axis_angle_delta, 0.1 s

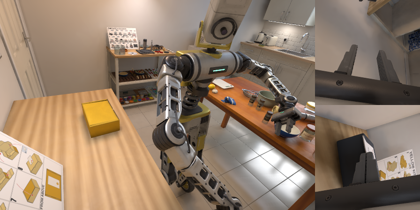R 545 -446 931, 26 -96 -11, -5 -13 99, 0. L 390 207 1025, 43 -85 -30, -58 0 -82, 39. Base. Camera 586 -614 1466, -71 46 -53, 49 87 10

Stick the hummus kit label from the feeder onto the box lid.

right position: 0.0 0.0 -0.1; rotation: 0.25 0.91 0.35 0.1; gripper: 0.0
left position: 0.0 0.0 0.0
base: 0.0 0.0 0.0
